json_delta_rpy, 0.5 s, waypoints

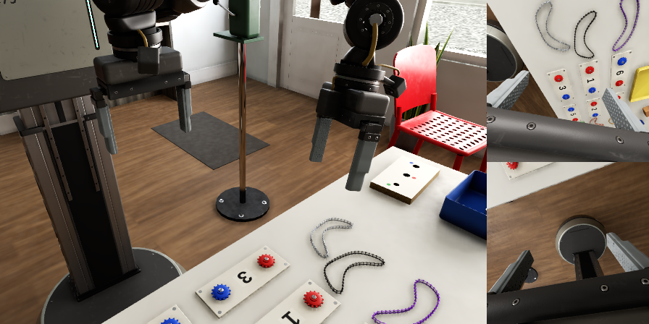R 455 44 209, 0 0 -100, 0 -100 0, 110. L 646 254 165, 8 -27 -96, 91 -37 18, 110. Camera 935 -134 452, -69 51 -51, 60 80 0

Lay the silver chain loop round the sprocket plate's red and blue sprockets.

{"right": {"position": {"x": 0.1, "y": 0.4, "z": -0.4}}, "left": {"position": {"x": -12.6, "y": 54.2, "z": -39.5}, "rotation": {"roll": 15.6, "pitch": 4.6, "yaw": -4.6}}}
